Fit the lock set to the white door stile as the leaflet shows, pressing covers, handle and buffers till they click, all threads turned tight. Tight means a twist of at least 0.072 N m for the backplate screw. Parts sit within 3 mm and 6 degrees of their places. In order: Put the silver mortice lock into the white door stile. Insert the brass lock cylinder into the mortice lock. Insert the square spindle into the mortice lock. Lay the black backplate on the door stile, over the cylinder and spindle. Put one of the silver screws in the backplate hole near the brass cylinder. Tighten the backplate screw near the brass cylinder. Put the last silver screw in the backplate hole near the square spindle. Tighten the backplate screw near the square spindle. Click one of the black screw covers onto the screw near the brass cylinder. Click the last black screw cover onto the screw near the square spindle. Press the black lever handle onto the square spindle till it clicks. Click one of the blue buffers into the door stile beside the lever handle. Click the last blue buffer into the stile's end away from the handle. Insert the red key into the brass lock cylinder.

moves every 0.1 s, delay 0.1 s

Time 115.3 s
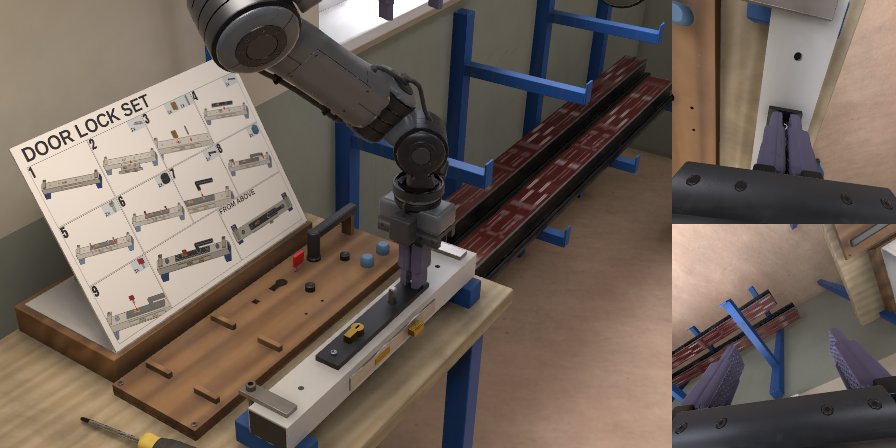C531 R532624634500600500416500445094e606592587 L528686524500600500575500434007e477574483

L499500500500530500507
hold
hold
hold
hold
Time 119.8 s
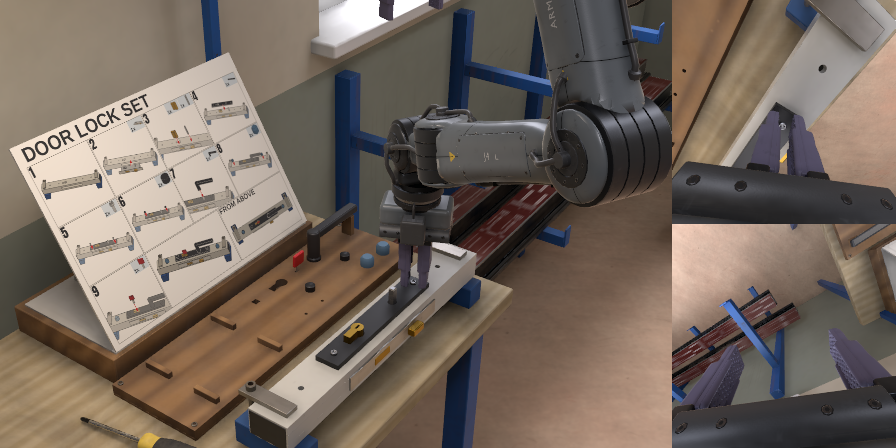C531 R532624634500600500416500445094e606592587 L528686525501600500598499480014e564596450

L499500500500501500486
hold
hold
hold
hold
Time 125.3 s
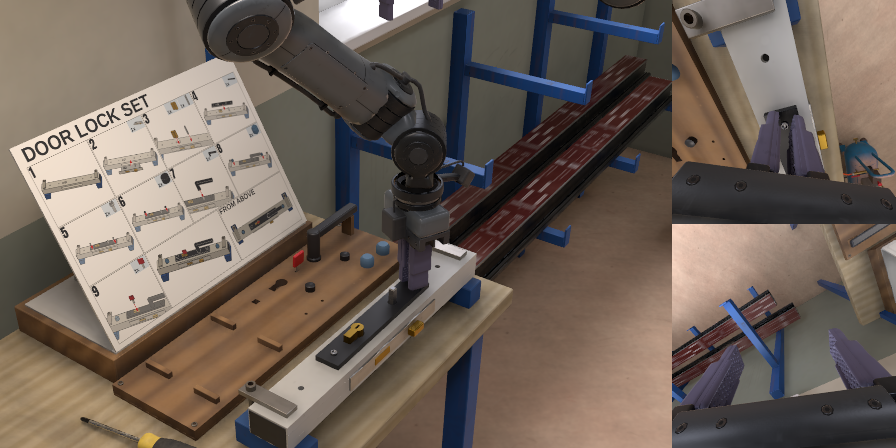C531 R532624634500600500416500445094e606592587 L528686525500600500547500412015e475572486

hold
hold
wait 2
L500494499
L499489500500500500513
L495489503500498500500
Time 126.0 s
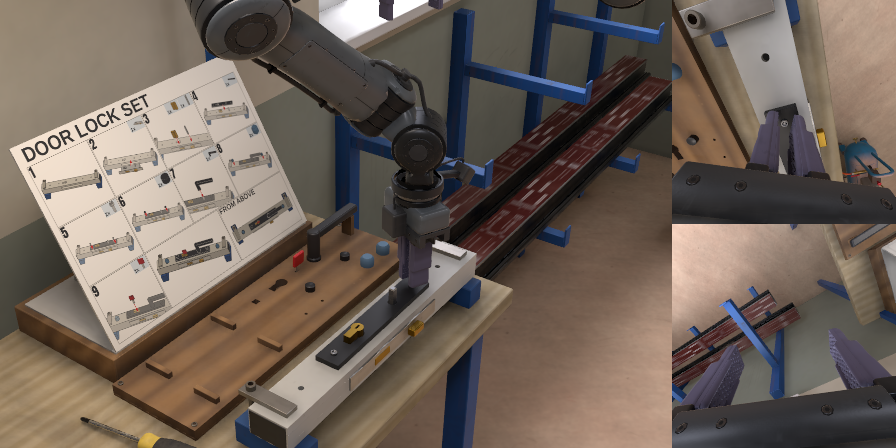C531 R532624634500600500416500445094e606592587 L528684525500600500547500412015e475572486

L488493506500496500500
L475500513500492500500
L463508520500488500500
L457513523500486500500
L456516523500484500500
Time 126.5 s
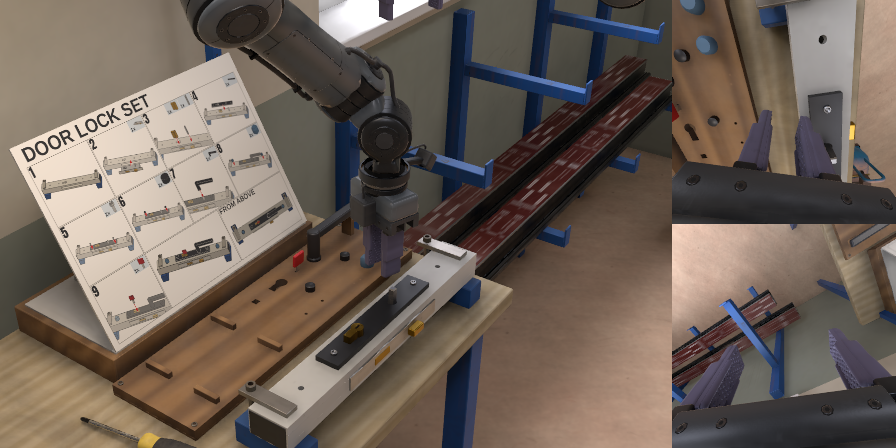C531 R532624634500600500416500445094e606592587 L514684531500600500560500420028e473568486

L457517522500484500500
L461518521500486500500
L467517517500488501500
L476515513500491501500
L486513507500495500500
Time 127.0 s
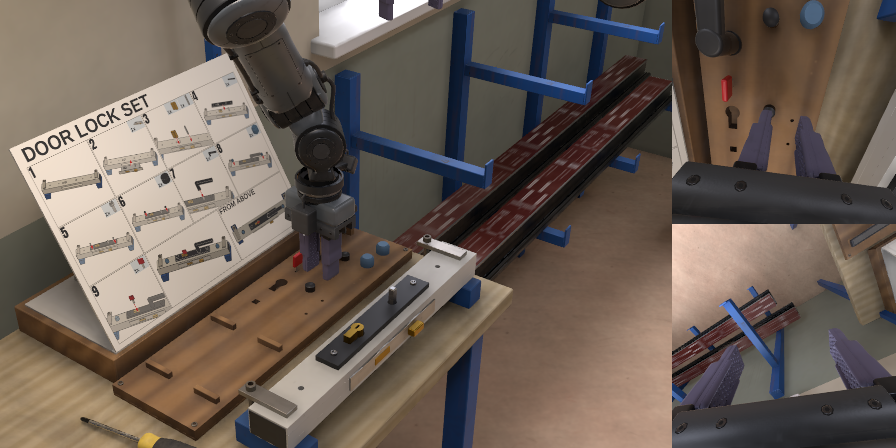C531 R532624634500600500416500445094e606592587 L493694542500600500579500438028e474571491

L493509504500498500500
L497505501
hold
hold
hold
L500505500
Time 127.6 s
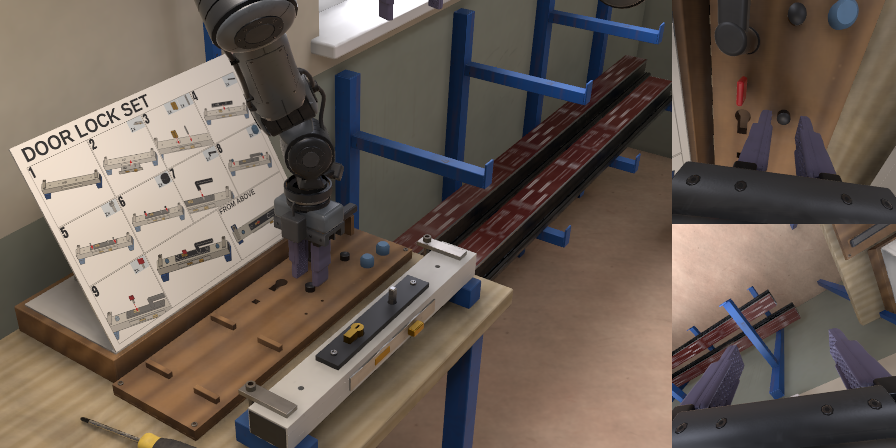C531 R532624634500600500416500445094e606592587 L490697544500600500581500441028e476573494

L500510500501499500500
L500511500
L500510499
hold
hold
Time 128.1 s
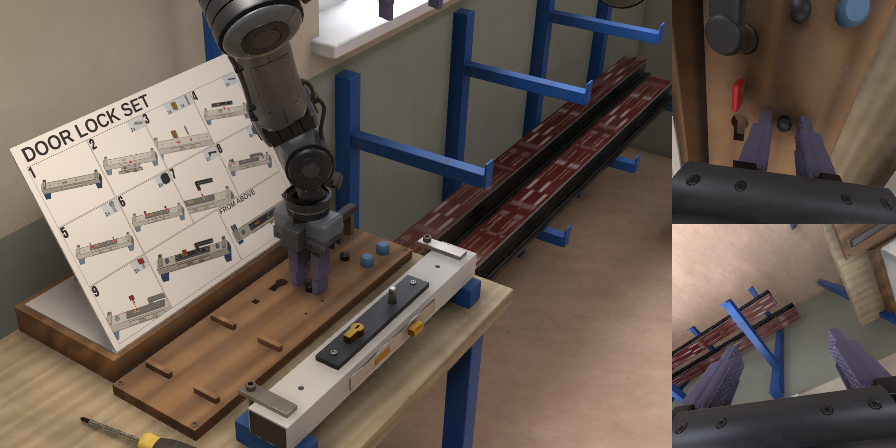C531 R532624634500600500416500445094e606592587 L490702544500600501581500442028e478575495

L499500500
L499500500500500500472
hold
hold
hold
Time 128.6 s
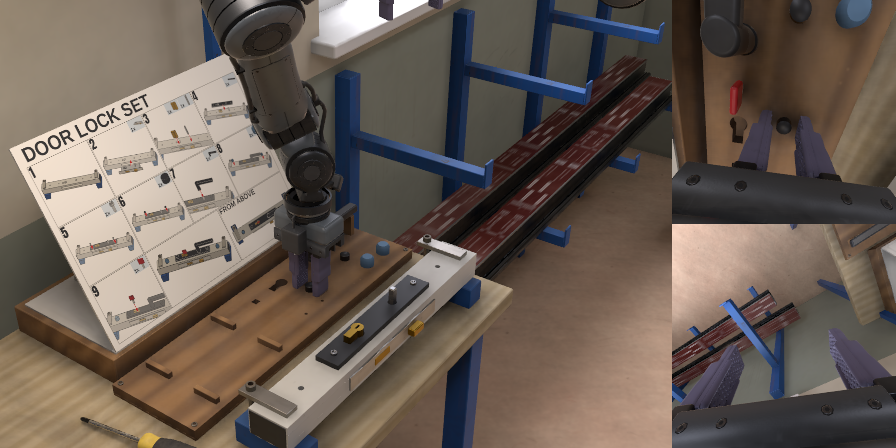C531 R532624634500600500416500445094e606592587 L490702544500600501581500442028e478575496

hold
hold
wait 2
L500495500
L500489499
L501485493
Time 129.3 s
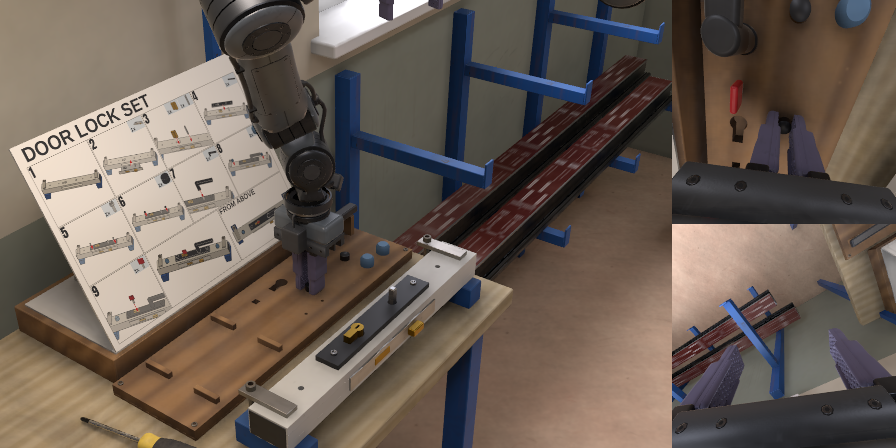C531 R532624634500600500416500445094e606592587 L490701544500600501581500442014e477575495

L503483485
L504482473
L506481463
L507482456
L507484455
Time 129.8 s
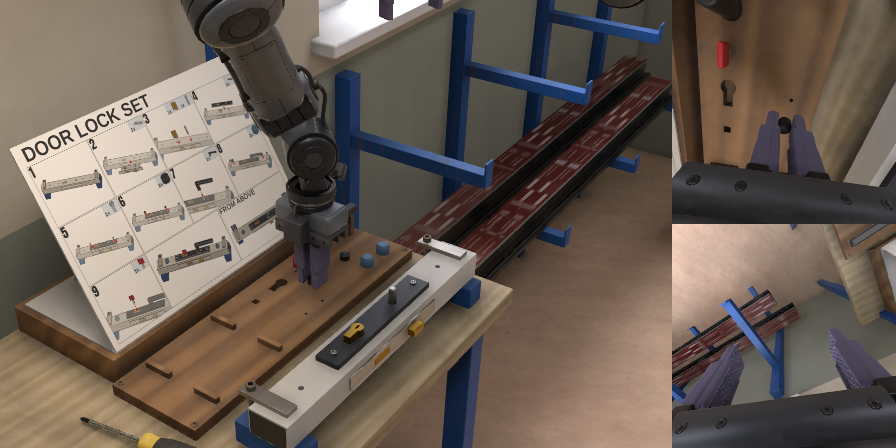C531 R532624634500600500416500445094e606592587 L492691532500600501581500442014e472567483

L507485455
L508486454
L508488453
L507489454
L507492457
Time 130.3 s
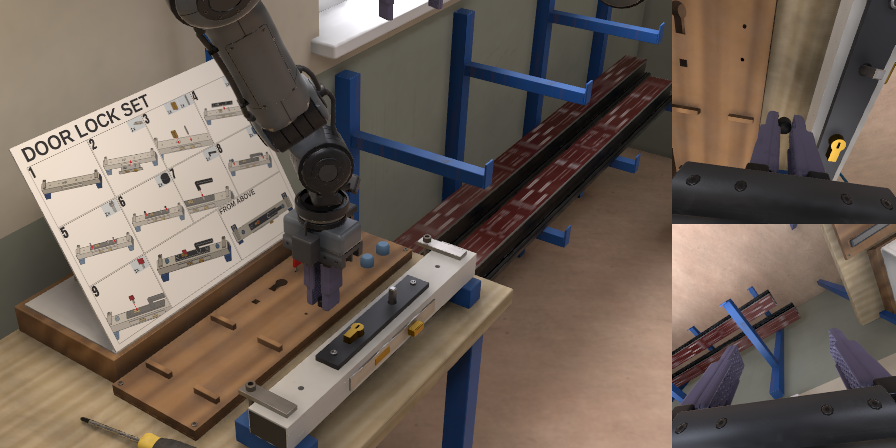C531 R532624634500600500416500445094e606592587 L496683507500600501581500442014e471555464

L506495461
L505498468
L504501476
L502504486
L501506493
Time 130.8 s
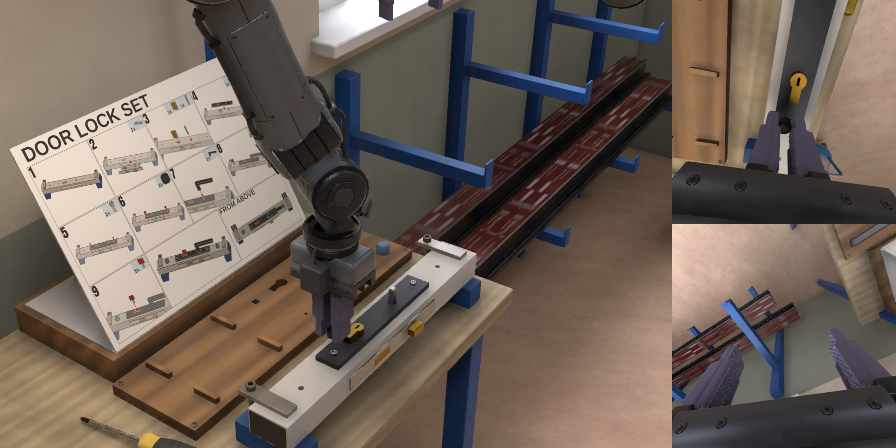C531 R532624634500600500416500445094e606592587 L499681487500600501581500442014e472547454

hold
L500502500
hold
hold
L500503500499500500500
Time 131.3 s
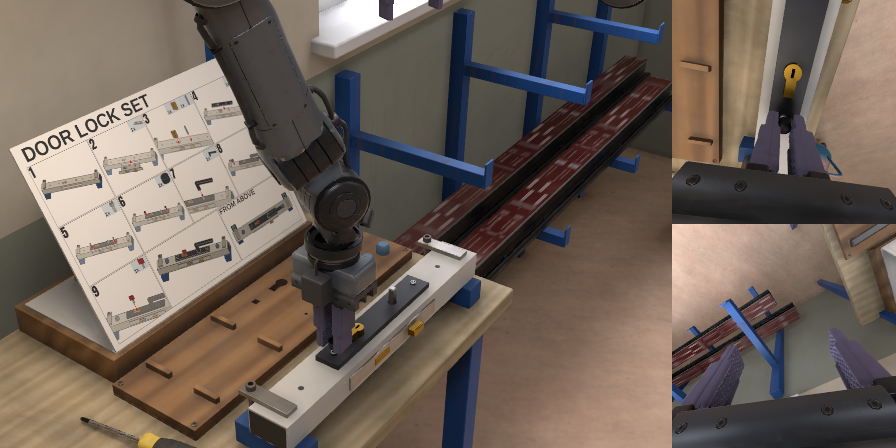C531 R532624634500600500416500445094e606592587 L500683485500600501581500442014e473547454

L499506501
L499507501
L500506500
hold
hold
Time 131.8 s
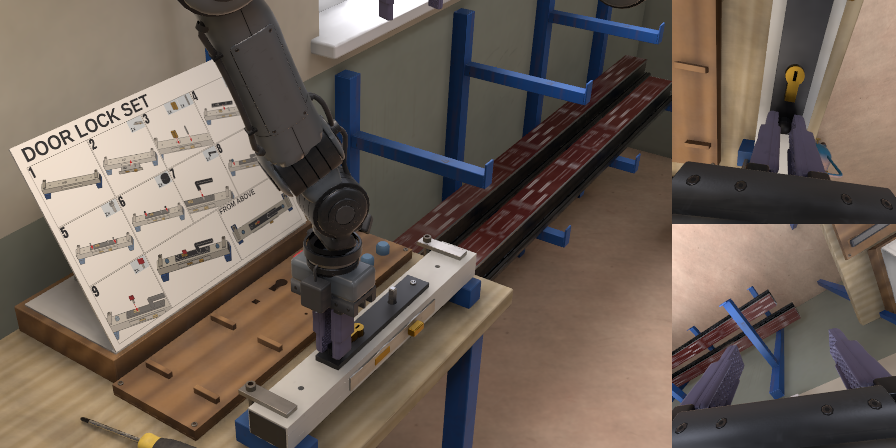C531 R532624634500600500416500445094e606592587 L499685485500600500581500442014e473550455

hold
L500505500
L500509500
L500512500500500501500
L500515500
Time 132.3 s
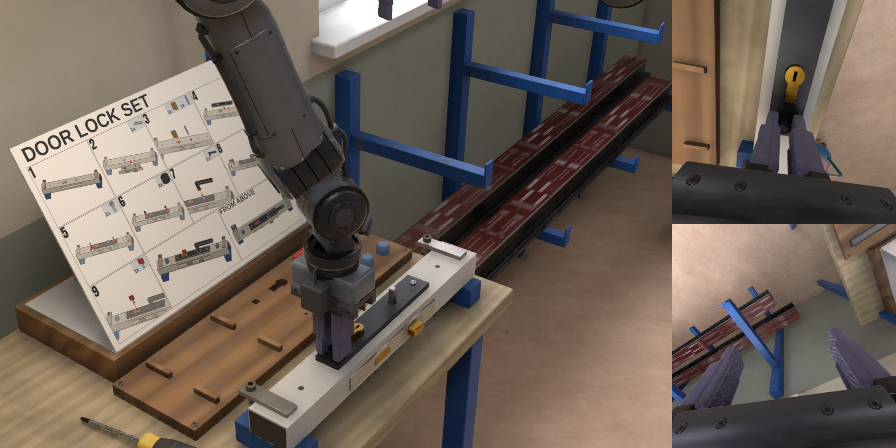C531 R532624633500600500416500445094e606592587 L499686485500600500581500442014e473550455

L500516500
L500515500
L500511500
L500506500
L500502500
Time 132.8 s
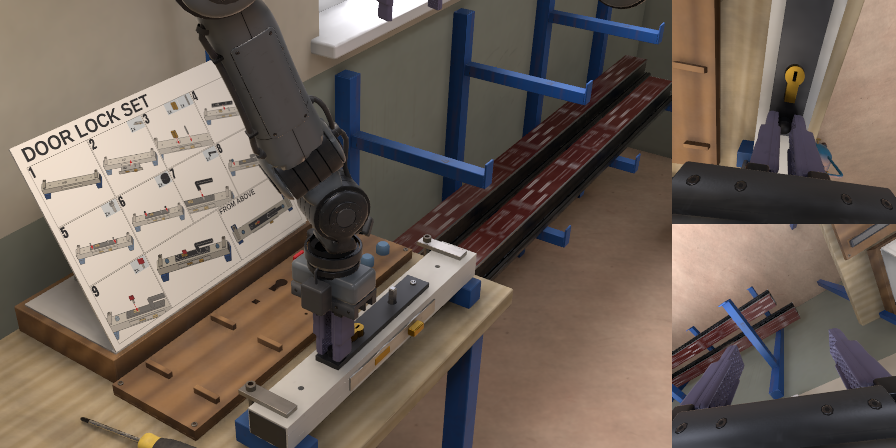C531 R532624633500600500416500445094e606592587 L499686485500600500581500442014e473550455

L500499501
hold
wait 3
L500499500500500500514
hold
hold
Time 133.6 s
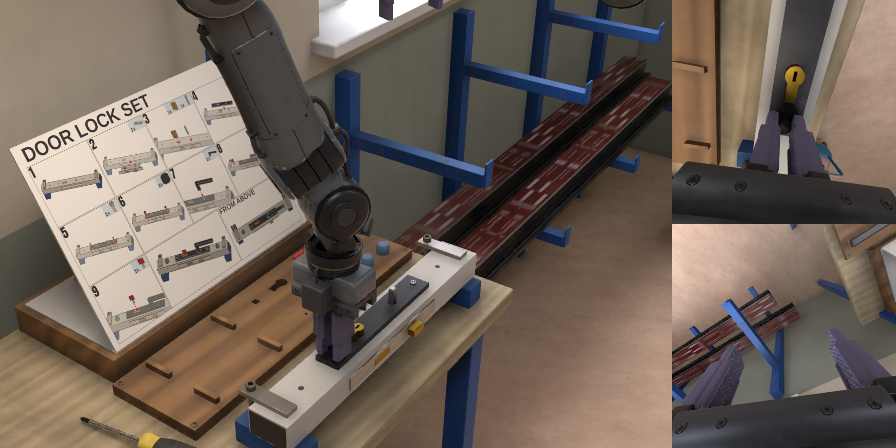C531 R532624634500600500416500445094e606592587 L499686485500600500581500442014e473550455

hold
L500500500
hold
L500500500
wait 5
L500500499
hold
hold
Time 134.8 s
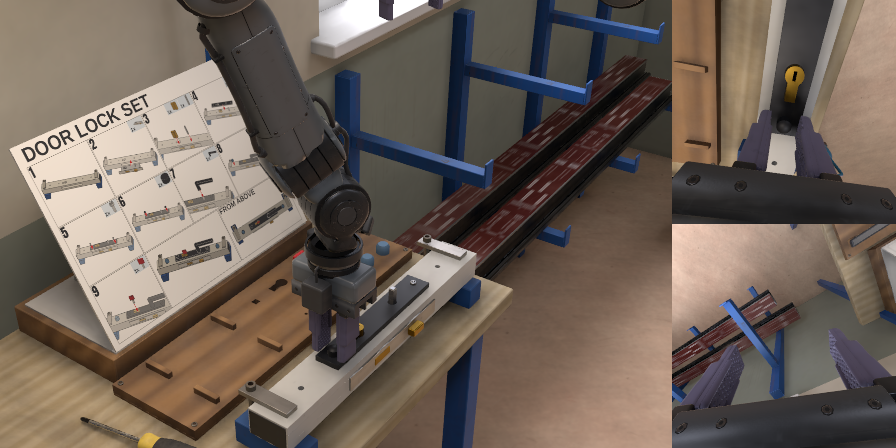C531 R532624634500600500416500445094e606592587 L500685485500600500581500442028e473550455

hold
L500493500
L500486501
L499484504
L501484511
L502486526
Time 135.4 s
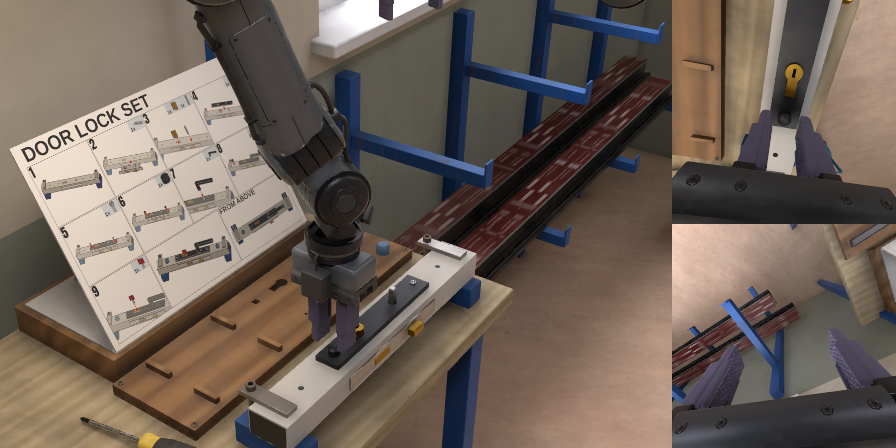C531 R532624634500600500416500445094e606592587 L499681486499600500581500442028e472546453

L502490541
L503495549e494516525
L503498551
L503500552
L503501552
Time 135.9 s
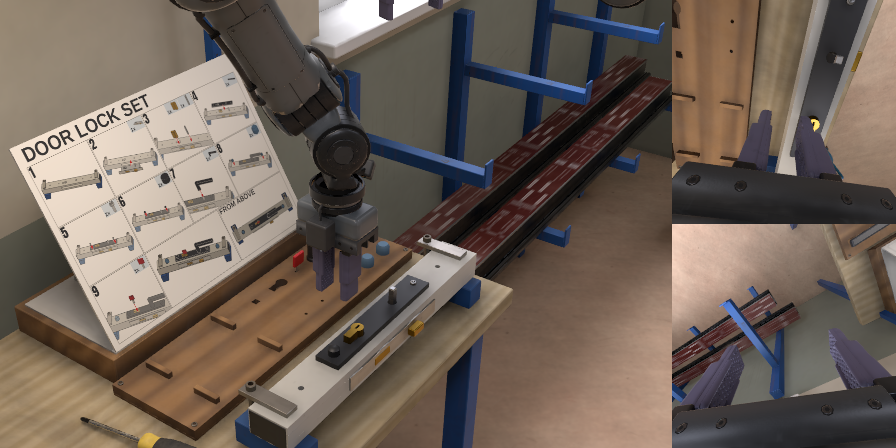C531 R532624634500600500416500445094e606592587 L501676508499600500581500442028e470552463

L502503552
L503505553
L503506552
L503507551
L503509551
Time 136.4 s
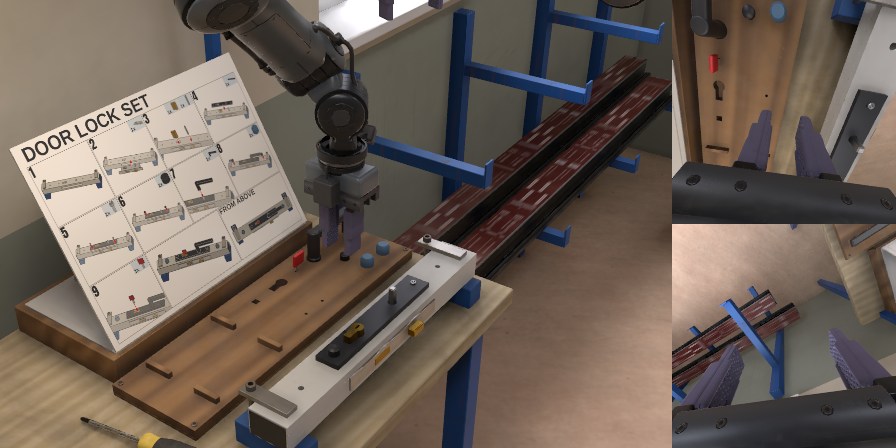C531 R532624634500600500416500445094e606592587 L502678537500600500581500442028e471564484

L503510550
L503512543
L502514534
L501517521
L500520511
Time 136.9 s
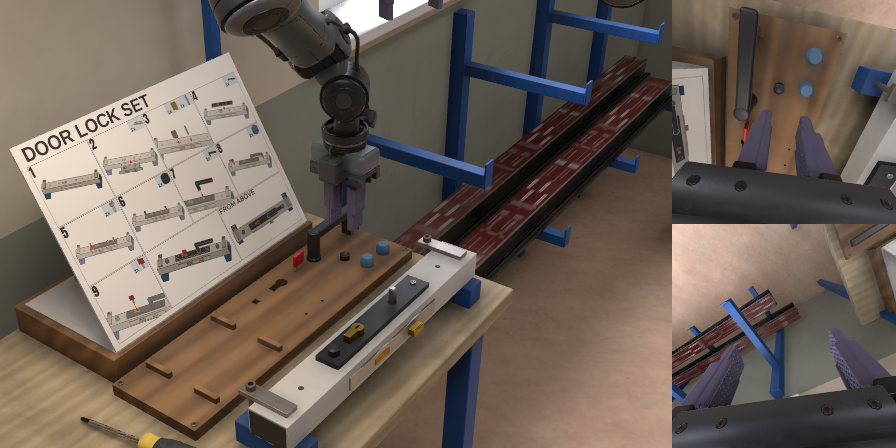C531 R532624634500600500416500445094e606592587 L504684562500600499581500442028e478573506

L500524503
L500525501
L500519500
L500512499
L500506499
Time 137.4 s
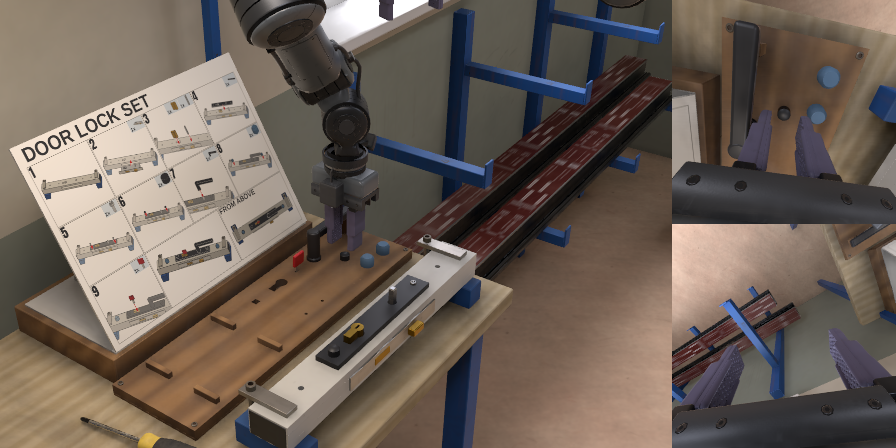C531 R532624634500600500416500445094e606592587 L504696565500600499581500442028e484579511

hold
hold
hold
hold
L500505501
L499510502501501500500
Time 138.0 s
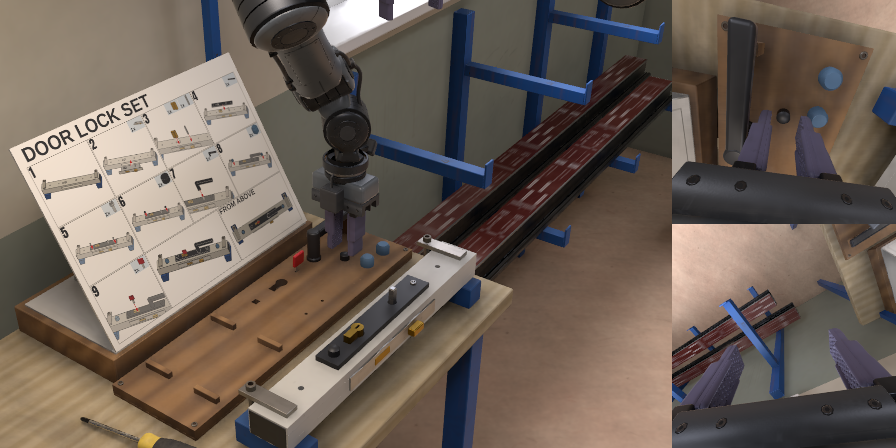C531 R532624634500600500416500445094e606592587 L504698565499600500581500442028e484579511

L500511501
L500508500
L500505500
hold
hold
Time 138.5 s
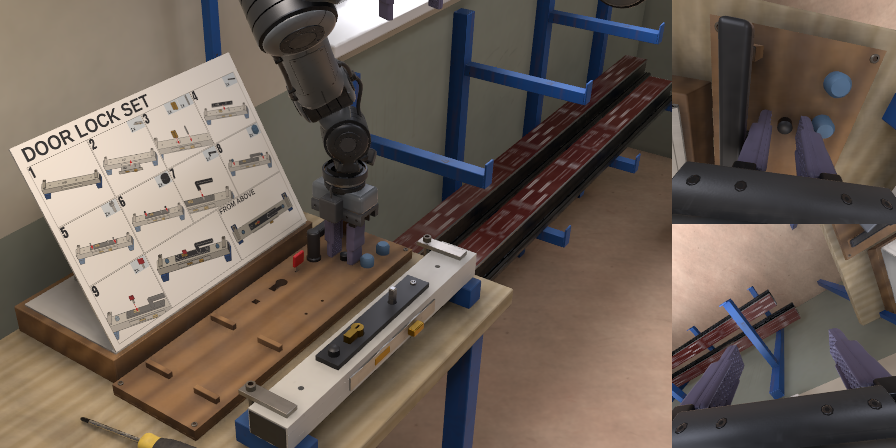C531 R532624634500600500416500445094e606592587 L504702565500600500581501441028e487581513

L501500500500500499471
hold
hold
hold
hold
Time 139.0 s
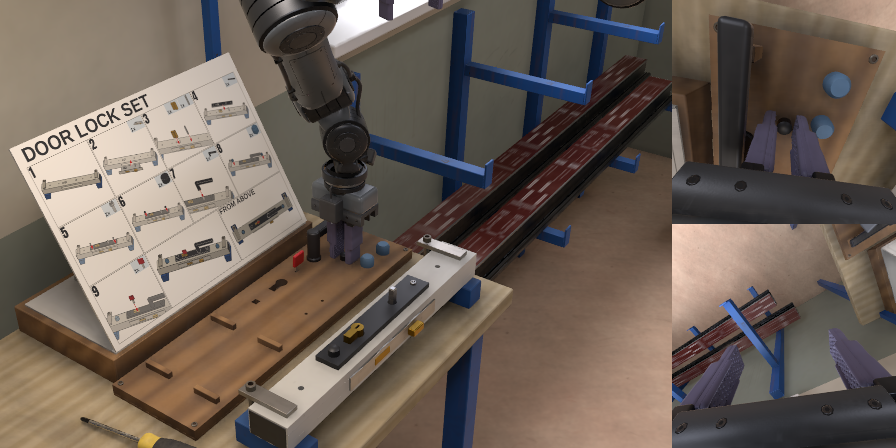C531 R532624634500600500416500445094e606592587 L504702565500600500581500441015e487581513

hold
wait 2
L500494500
L500489499
L502485494
L507483487
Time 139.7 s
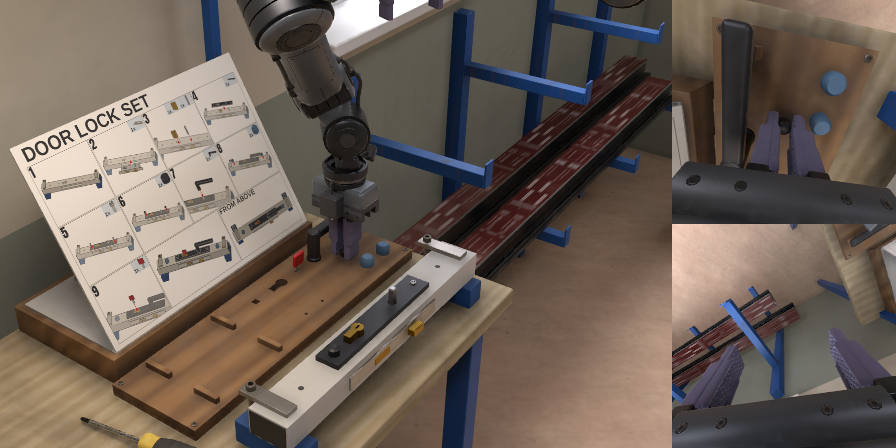C531 R532624634500600500416500445094e606592587 L504700565500600500581500441014e485580512

L513481477
L518480468
L521480462
L523482461
L523484461
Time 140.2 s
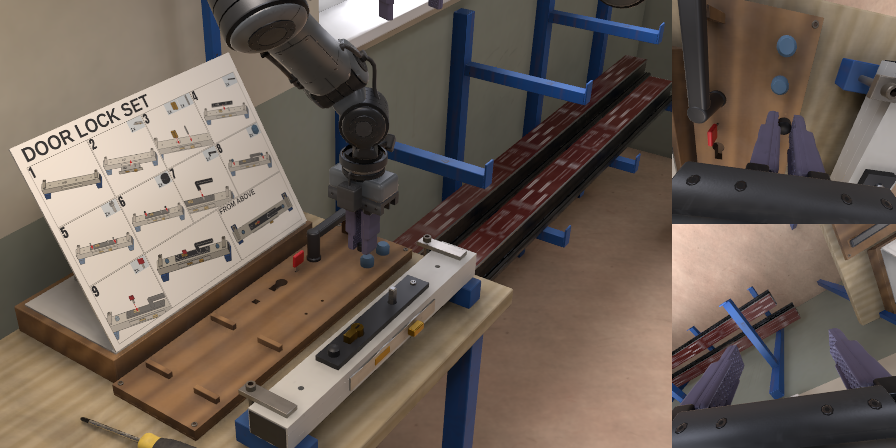C531 R532624634500600500416500445094e606592587 L512689551500600501581500441014e478575499

L523485461
L521488463
L519491467
L516496473
L512500479
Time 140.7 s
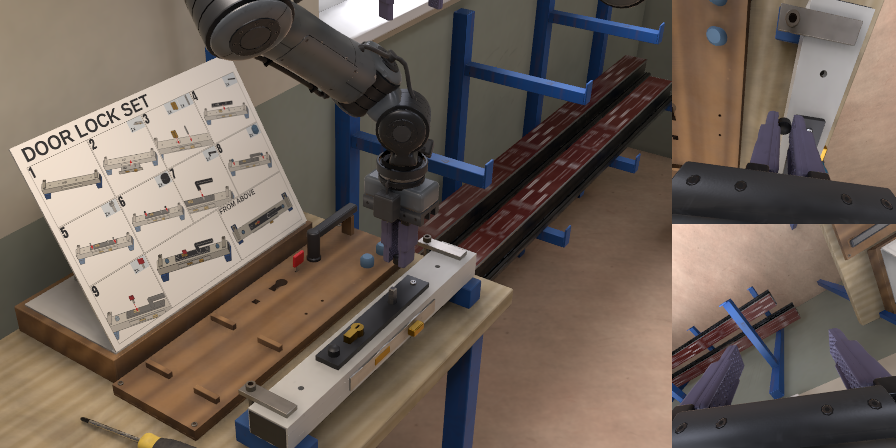C531 R532624634500600500416500445094e606592587 L524681531500600500581500441014e475572485

L507503488
L502505495
hold
L500501500
hold
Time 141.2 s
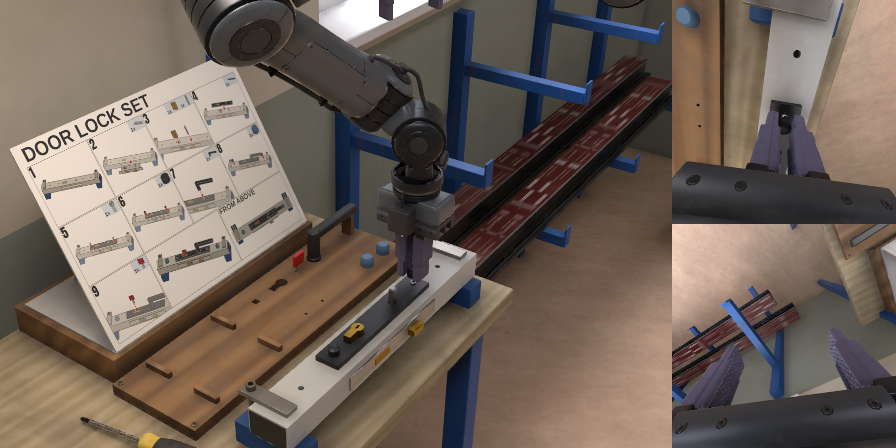C531 R532624634500600500416500445094e606592587 L527682524500600500581500441014e476572482

hold
L501504500500499501500
L501508500
L501508500
L500505500
L500503500
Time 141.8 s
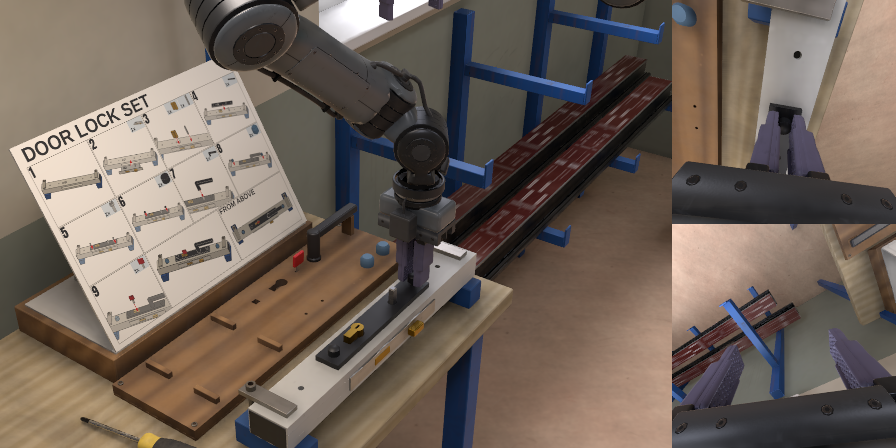C531 R532624634500600500416500445094e606592587 L528685524499600500581501442014e477573482

hold
hold
L500505500
L500510500
L500513500
L500516500
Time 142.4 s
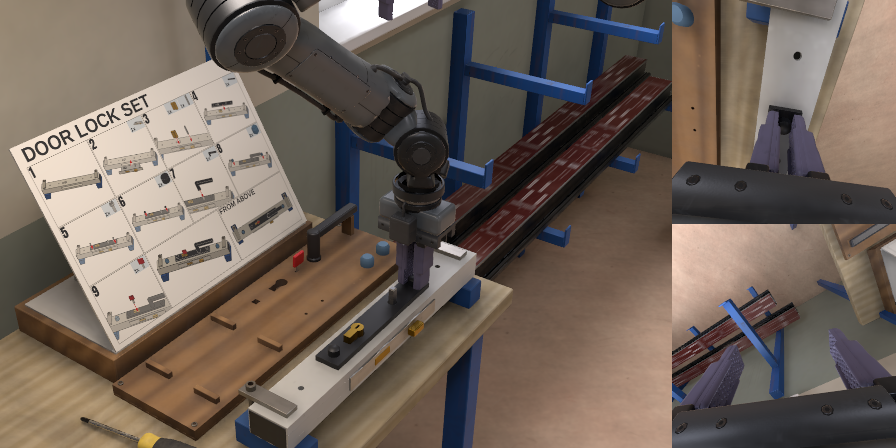C531 R532624633500600500416500445094e606592587 L528686524500600500581500441014e477574483

hold
hold
L500511500
L499506500
L500503500
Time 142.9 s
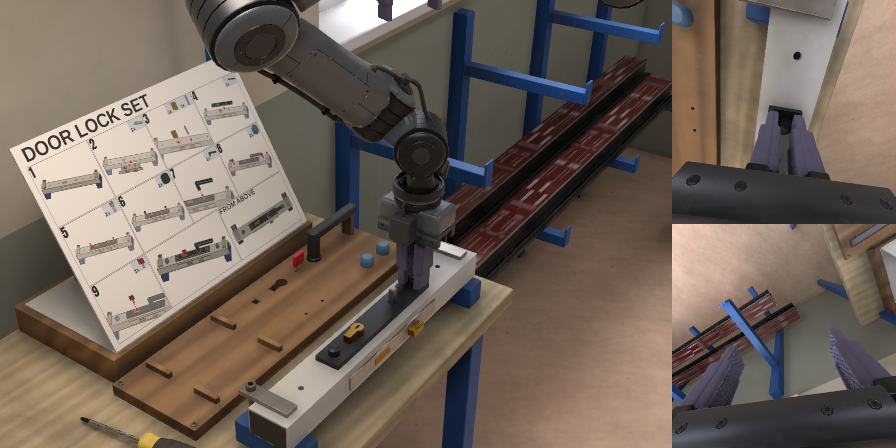C531 R532624633500600500416500445094e606592587 L528686524500600500581500441015e477574483

L500500500
L500499500
hold
hold
hold
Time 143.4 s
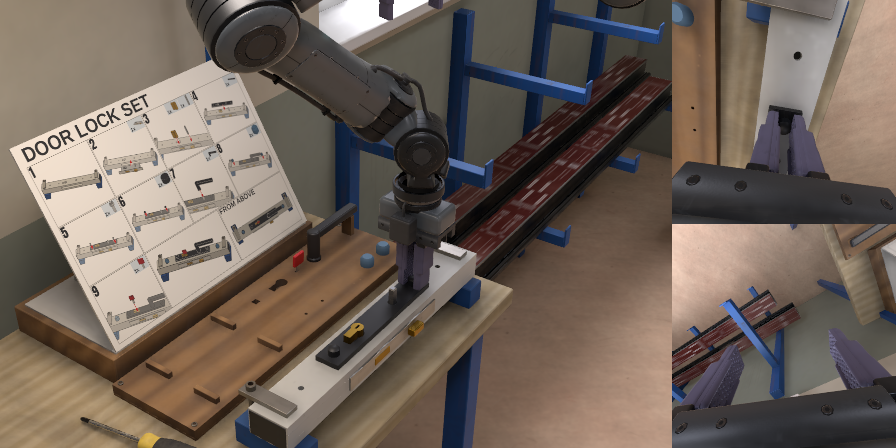C531 R532624634500600500416500445094e606592587 L528686524500600500581501442014e477574482

L500499500500500500514
hold
hold
hold
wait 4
L500493500
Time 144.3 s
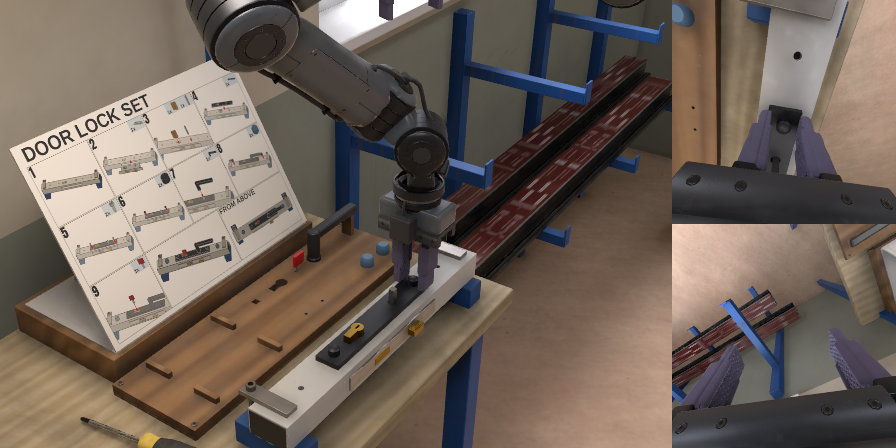C531 R532624634500600500416500445094e606592587 L528686524500600500581501442028e477574482

L499486500499500500505
L496484503
L493486509
L483490520
L473494531e494493517
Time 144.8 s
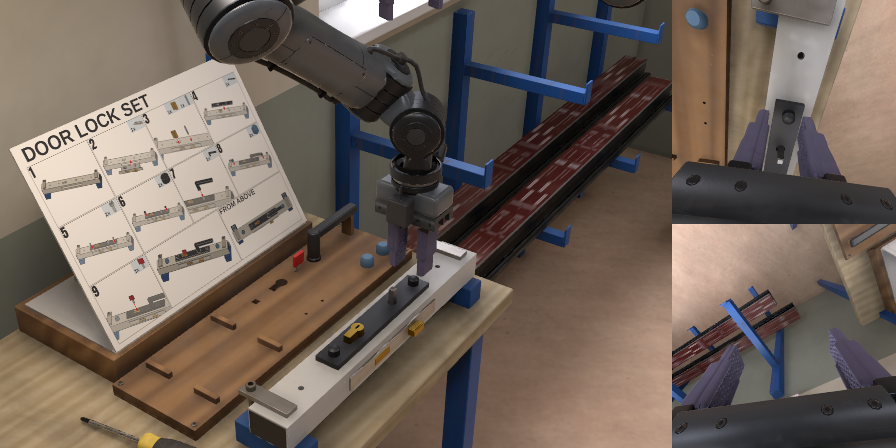C531 R532624634500600500416500445094e606592587 L526679526500600500581500442033e475571482

L467498539
L465502540
L465505540
L465506540
L466508540
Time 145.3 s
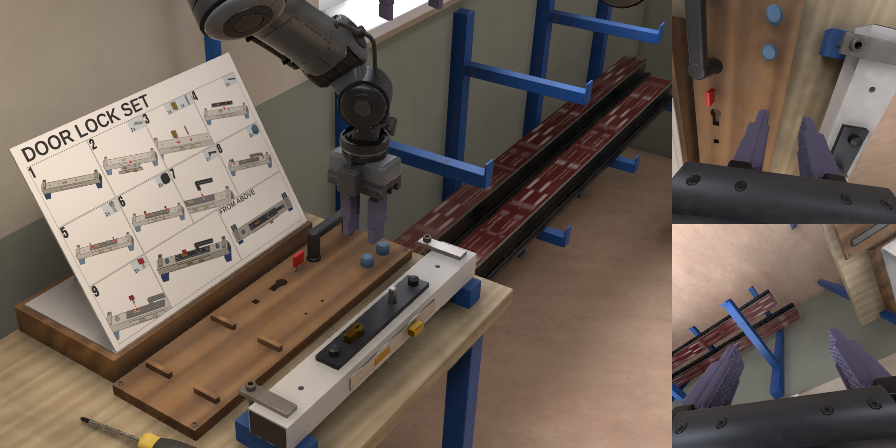C531 R532624634500600500416500445094e606592587 L508679546500600499581500442033e473569494

L468511536
L474512529
L480512522
L489511513
L496509506
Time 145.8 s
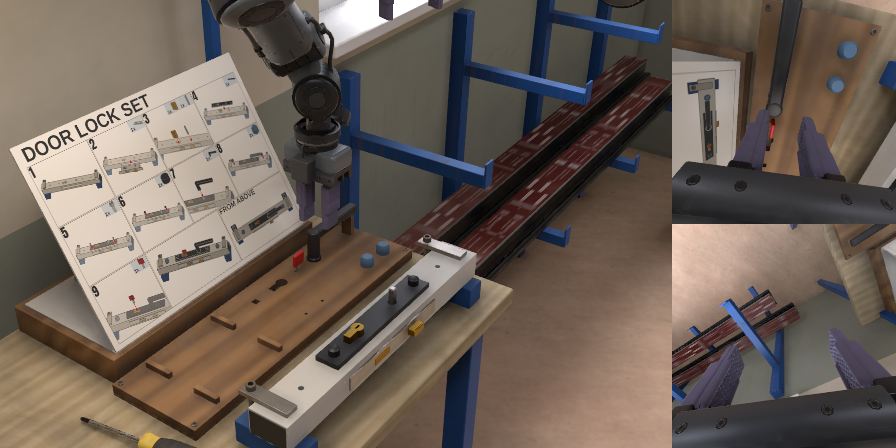C531 R532624634500600500416500445094e606592587 L492685564500600499581500442033e476571507

L499506501
hold
hold
hold
L500505500501500500500
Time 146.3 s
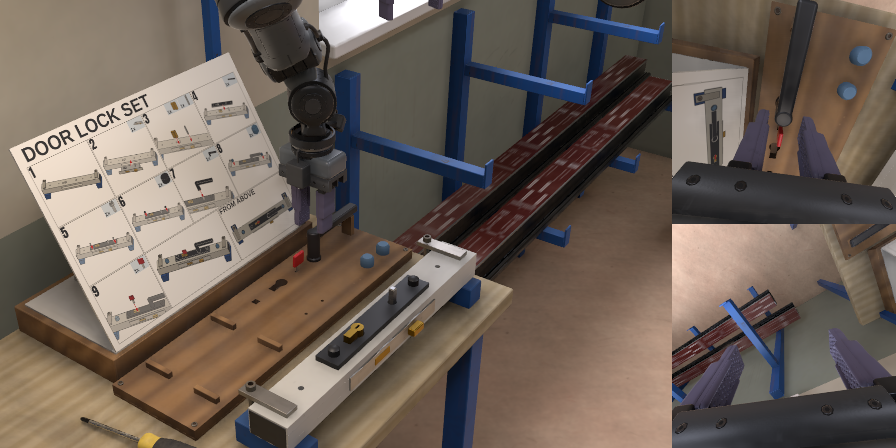C531 R532624634500600500416500445094e606592587 L491687566500600499581500442033e478572509

L499510500
L500514500
L500514501
L500512500
L499509500
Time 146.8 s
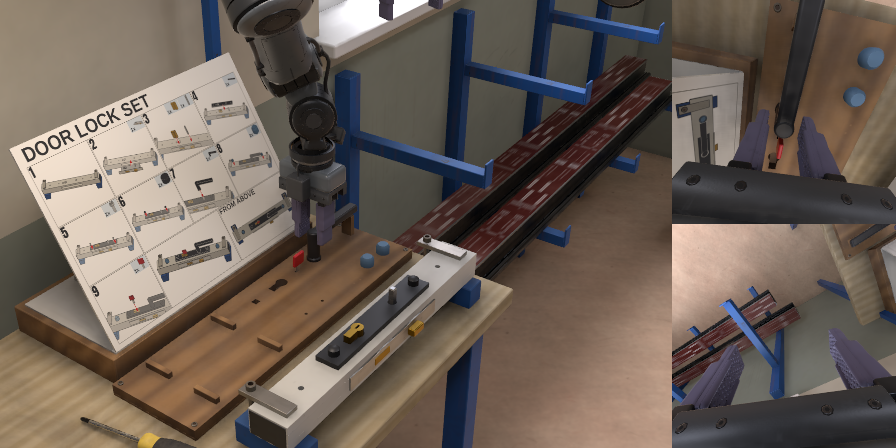C531 R532624634500600500416500445094e606592587 L491694566500600500581500442033e480575510

L500505500
hold
hold
L500499500500500500466
hold
L500500500
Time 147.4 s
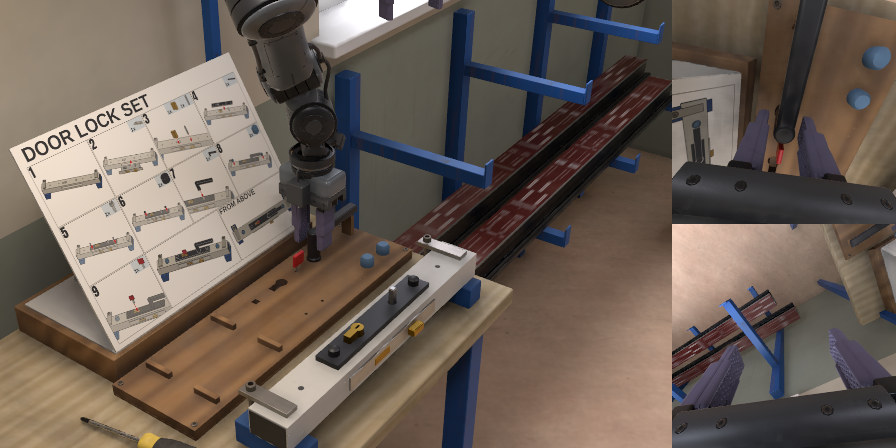C531 R532624634500600500416500445094e606592587 L491695566500600500581500441033e481576511

hold
hold
hold
hold
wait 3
L500494500
